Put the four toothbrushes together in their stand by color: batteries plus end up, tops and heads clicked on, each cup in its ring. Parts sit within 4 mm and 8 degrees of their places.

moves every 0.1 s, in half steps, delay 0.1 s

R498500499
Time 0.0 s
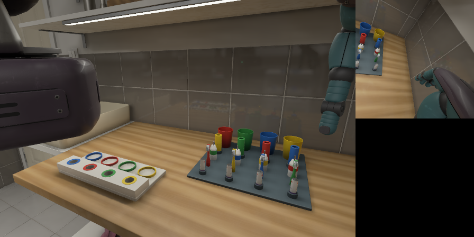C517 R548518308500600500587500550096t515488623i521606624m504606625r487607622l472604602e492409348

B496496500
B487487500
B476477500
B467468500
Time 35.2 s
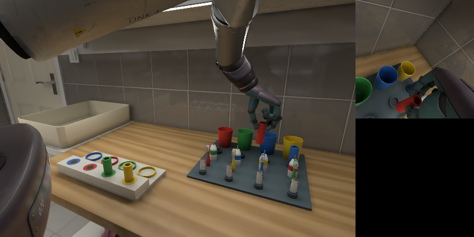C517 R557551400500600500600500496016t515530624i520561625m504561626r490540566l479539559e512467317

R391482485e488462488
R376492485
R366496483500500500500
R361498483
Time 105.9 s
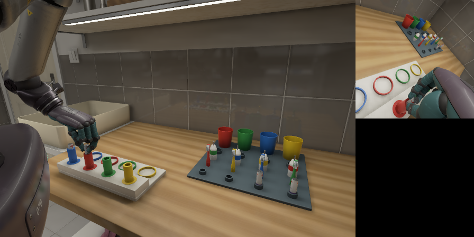C517 R426563386506600502600494503005t515535624i521555625m504556625r490540566l479539560e449448356

Rt499501500i500501501m500500501
Rm501500502
Rt499502501i501501501m501501503
Ri501499500
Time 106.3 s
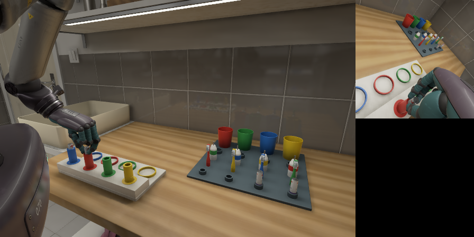C517 R426564387506600502600494503007t515533625i521557626m504555624r490540566l479539560e449448356

Rt499506499m501502504
Rt499508498i500499499m500503504
Rt499504499m500501502
Rt500499500i500501500m500500499
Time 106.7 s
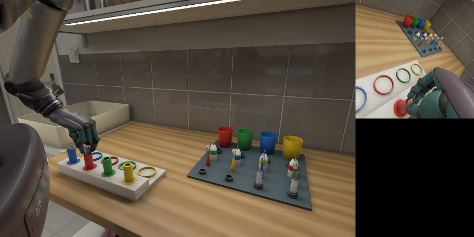C517 R426563387506600502600494503007t516533626i522556625m505555626r490540566l479539560e449448356

R499502497t500497500i500503501m500503500
R499486497t500495500i499505501m499505500
R506462496t500490499i499512500m500514501
R515434496t499487498i501515499m501518500
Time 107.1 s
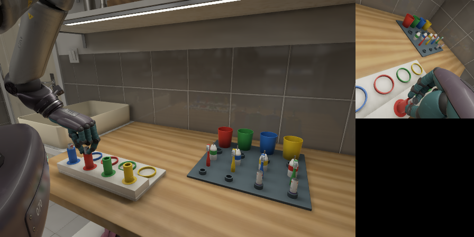C517 R426563387506600502600494504014t516529626i521560626m504558625r490540566l479539560e449447355

R530424491t499492499i502511499m502513500
R546432490m501505500
R567452486t500501500
R586472483i501500500
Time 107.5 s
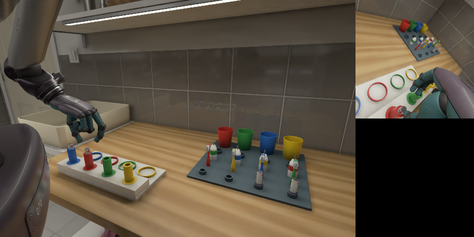C517 R431552386506600502600494503038t515520624i523572625m506573625r490540566l479539560e454438347

R604486482499500502500m501500500
R619494478
R630498476
R636500474499500502500
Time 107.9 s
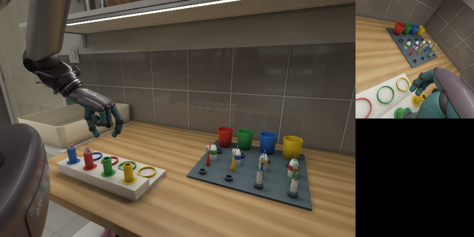C517 R448550383505600502600495504036t515521624i524572625m506572625r490540566l479539560e463433338

R638498473
R638498473499500502500
R638498473
R638498473499500502500
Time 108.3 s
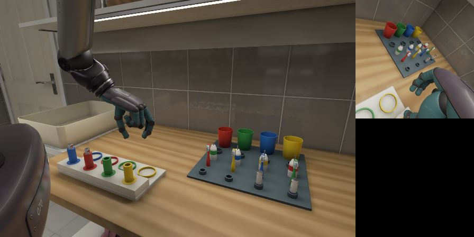C517 R473550379503600501600497504036t515521624i524572625m507572625r490540566l479539560e471429328

R638498473
R638498473
R638498473500500500500
R638498473499500502500
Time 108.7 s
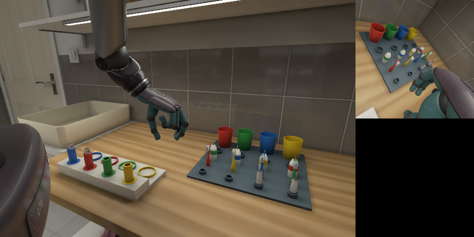C517 R493550376502600501600498504036t515521624i524572625m507572625r490540566l479539560e477428319

R638500473
R638502473
R638504475500500500500
R638508473
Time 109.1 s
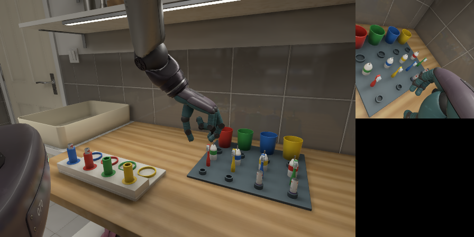C517 R515550372501600500600499504036t515521624i524572625m507572625r490540566l479539560e484429313

R636514474499500502500
R632520473
R617528477
R598532480
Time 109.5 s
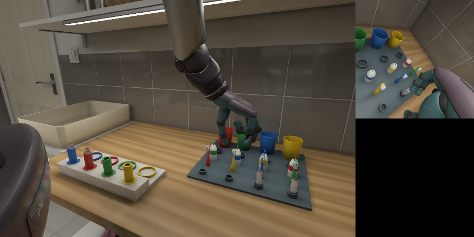C517 R537553369500600499600500504036t515521624i524572625m507572625r490540566l479539560e492435310

R569536487
R542540490
R518534495
R506522496500500500500
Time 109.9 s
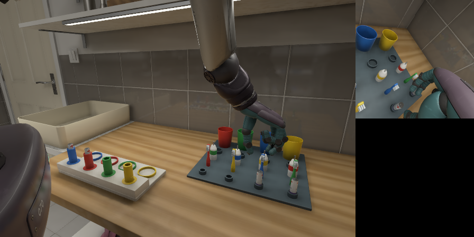C517 R548559367500600499600500504036t515521624i524572625m507572625r490540566l479539560e498440311

hold
R499502497
hold
hold
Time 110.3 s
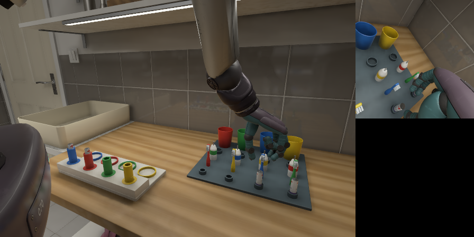C517 R548561367500600499600500504036t515521624i524572625m507572625r490540566l479539560e498441311

R498512499
R496530498e517522505
R496550498
R498562499503500499500
R499560497
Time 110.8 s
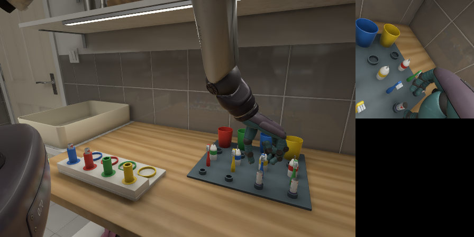C517 R548566367500600499600500504036t515521624i524572625m507572625r490540566l479539560e501445313

R499550497
R499532497
hold
hold
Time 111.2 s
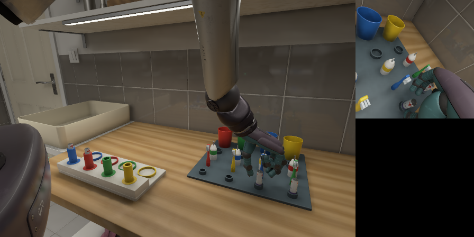C517 R548574367500600500600500504036t515521624i524572625m507572625r490540566l479539560e503450315

hold
hold
Rt501508500i497492500m497492500
Rt501514500i498489501m497487501
Ri498489501m498487501
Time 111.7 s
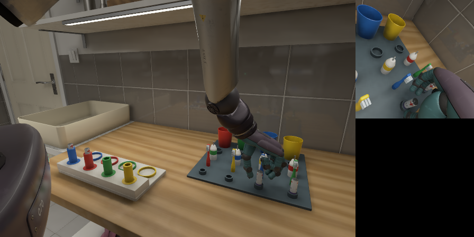C517 R548574367500600500600500504029t515525624i522569626m505568625r490540566l479539560e504450315

Ri499489500m500490500
hold
hold
Rt500503500i500497499m500497499
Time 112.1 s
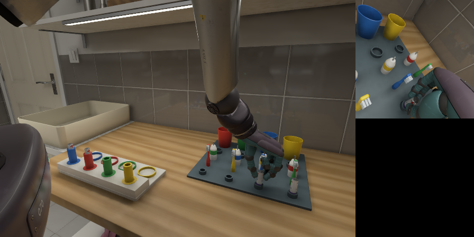C517 R548574367500600500600500504008t516534625i521557626m504557626r490540566l479539560e504450315

Rt500505500i500496498m500496498
Rt500506499i501496497m500495497
Rt500508498
Rt500509497i500497498
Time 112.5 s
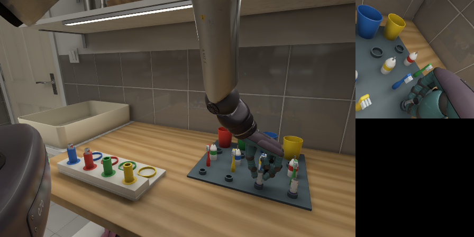C517 R548574367500600500600500504006t516534625i522555624m504555625r490540566l479539560e504450315

Rt500510496i499498500m501496498
hold
hold
R499484497
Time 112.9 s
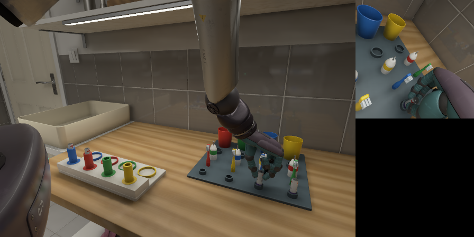C517 R548574367500600500600500504005t516535624i521556625m504556625r490540566l479539560e504450315

R496468498t498500500i499500500m500499500
R490446498t497500501i499500501
R480428500m499498500
R457414503m499497499
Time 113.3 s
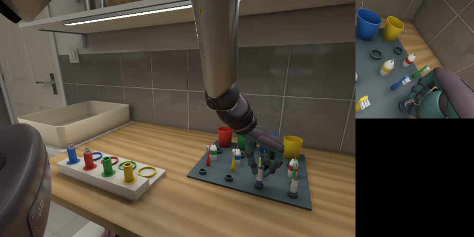C517 R547569367500600500600500504008t515533625i521557626m504557626r490540566l479539560e501445313

R430408506t499505499i500498500m499495499
R403412508t500507498i501497499
R384422510
R371438511
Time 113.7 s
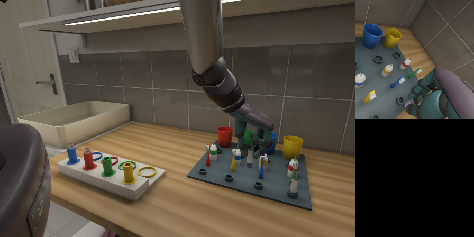C517 R536555368500600501600500504006t514534625i521555626m502556626r490540566l479539560e491433310

R364450511t500502498i500501499m503500498
R360462511t500503498i499502499m504499497
R357470512t500503497i499503499m504499496
R355480511t500505497i498502499m502496495
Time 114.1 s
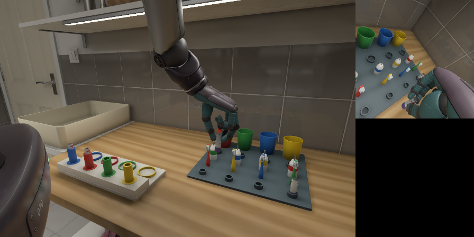C517 R514547370500600501600500504008t514534624i521557625m505558625r490540566l479539560e480426311

R355488511t500506498i499500500m500494497
R355494511t501507500i500497501m498493499
R355496513
R353498512499498502500
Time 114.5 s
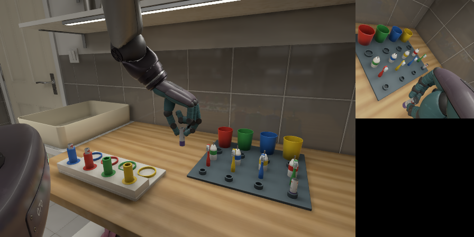C517 R488545373501600500600499504007t516534625i520557626m505556625r490540566l479539560e473424316

R354500510
R354500510
R355500511
R362500512
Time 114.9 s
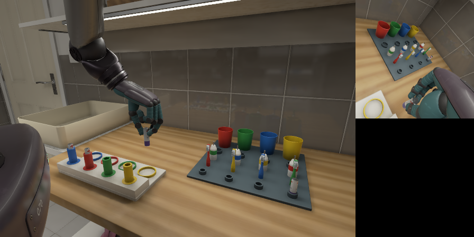C517 R468545375500600500600500504007t516534625i520557626m505556625r490540566l479539560e467425324

R373504510
R396510507
R421516505
R451524503
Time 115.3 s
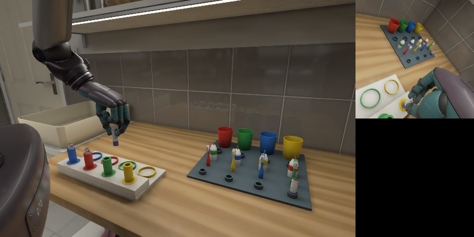C517 R447547377500600500600500505007t516534625i520557626m505556625r490540566l479539560e462429333

R474528500
R490524498
hold
hold
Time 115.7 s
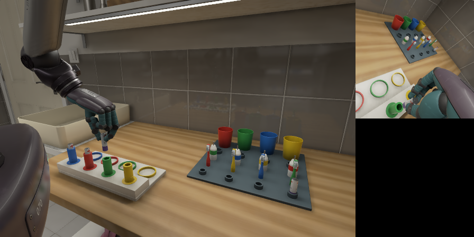C517 R444551377500600500600500504007t516534625i520557626m505556625r490540566l479539560e461432338

hold
hold
R499504497504500500500
R500512496508500501500
R500522496508500501500
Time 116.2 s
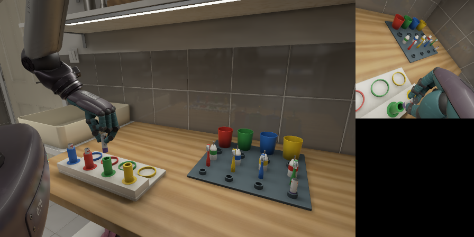C517 R444551378500600501600500504007t516534625i520557626m505556625r490540566l479539560e461432338

R500528496508500501500
R500528496
R500526496
hold
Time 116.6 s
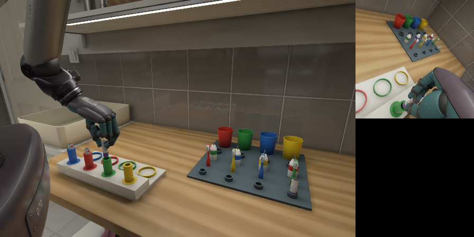C517 R444556377499600505600501505007t516534625i520557626m505556625r490540566l479539560e461434341

R499508497
hold
hold
hold
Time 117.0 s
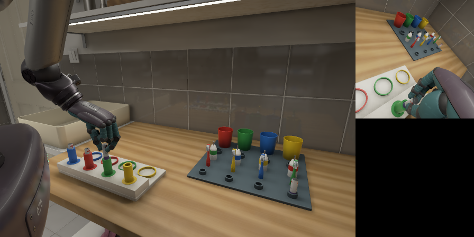C517 R444557377499600505600501505007t516534625i520557626m505556625r490540566l479539560e461435342

R499512497
R499526497
R501536498
R501538498
R501528498
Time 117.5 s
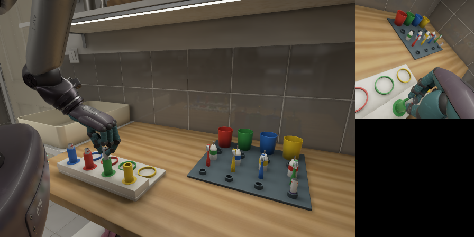C517 R444561377499600505600501505007t516534625i520557626m505556625r490540566l479539560e460439345

hold
R499506497t498502499i501498499m499501501
Rt498503498i501498498m499502503
Rt498505498i501497498m498503505
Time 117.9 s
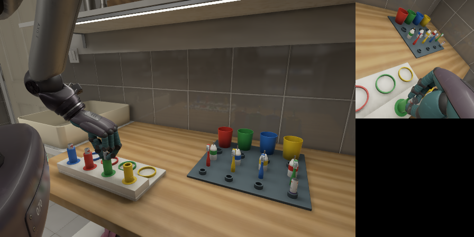C517 R444564377499600505600500505007t516533625i521556626m504555624r490540566l479539560e460440346

Rt498507497
Rt499506498m499503503
Rt500502499i499500500m500501500
R497506497t500499500i500502500m501502499
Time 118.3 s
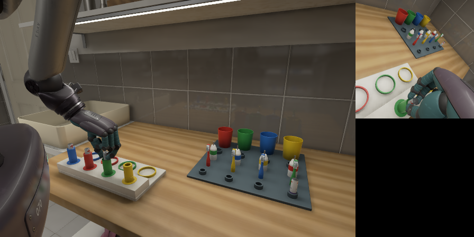C517 R444563377500600505600500505006t516533624i522555624m503554625r490540566l479539560e460440346

R497492497t500496500i500504500m500504499
R500474496t500495500i500506500m500506500
R509448495t500487500i500515501m500518501
R520428494t500491500i501514501m502515502
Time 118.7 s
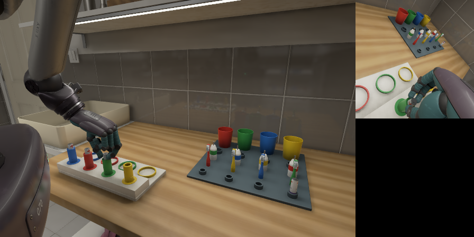C517 R444562377499600505600501505016t516528624i521560624m503559624r490540566l479539560e461437344

R537428490i502510501
R555440489t499499500
R574462485498500499500m501501500
R592480484
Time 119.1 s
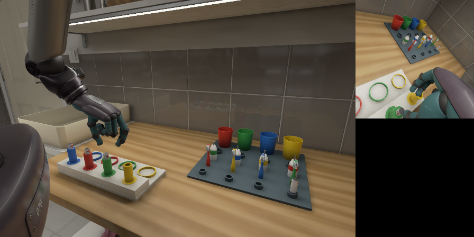C517 R450551376499600505600501505036t515521624i523572626m505572625r490540566l479539560e463429332

R610492478
R624496476
R633498475
R638498475498500499500
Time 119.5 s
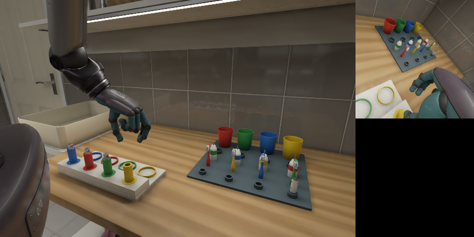C517 R471550373499600504600501504037t515520624i523572626m506573625r490540566l479539560e469426323

R638498475
R638498473
R638498473
R638498473499500497500
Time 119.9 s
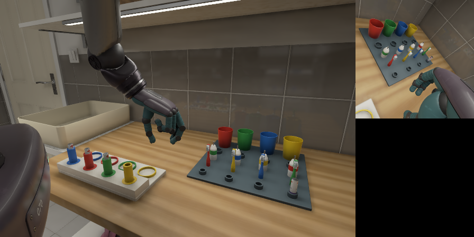C517 R490550370499600503600501505037t515520624i523572626m506573625r490540566l479539560e475425315

R638498473
R638498473498500499500
R638498473
R638498473498502499500
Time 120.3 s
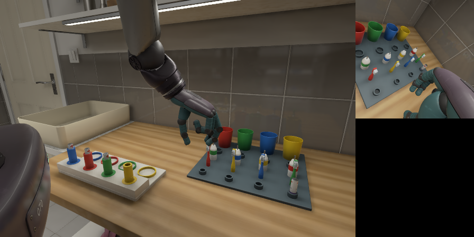C517 R512550367499600502600501505037t515520624i523572626m506573625r490540566l479539560e480426310

R638500473
R638502473
R637506472499500497500
R637510472e558540477
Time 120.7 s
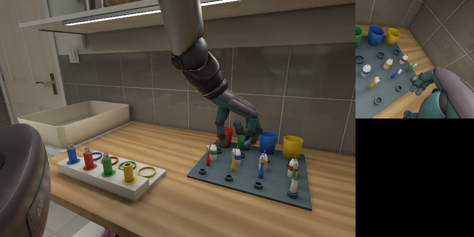C517 R538550362499600501600501504037t515520624i523572626m506573625r490540566l479539560e488430306

R633516475
R629522476498500499500
R610530478
R587534481
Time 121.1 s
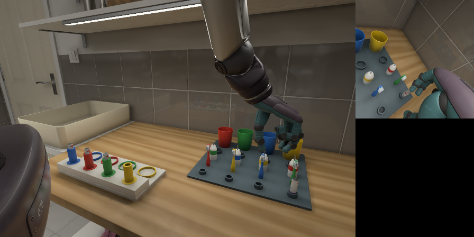C517 R556553359499600500600501504037t515520624i523572626m506573625r490540566l479539560e498438303

R556538487
R529538493
R512530497
hold
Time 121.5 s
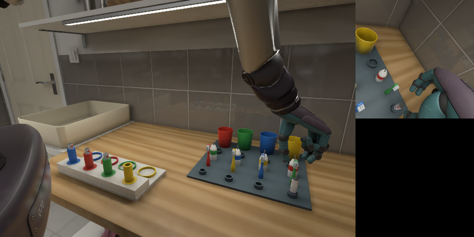C517 R565559357499600500600501504037t515520624i523572626m506573625r490540566l479539560e503443304

hold
hold
hold
R498512499
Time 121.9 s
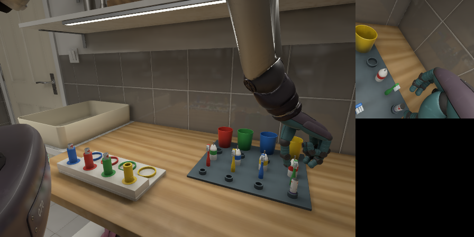C517 R566561357500600500600500504037t515520624i523572626m506573625r490540566l479539560e503444304

R496530498
R496550498
R496564498
R499562497
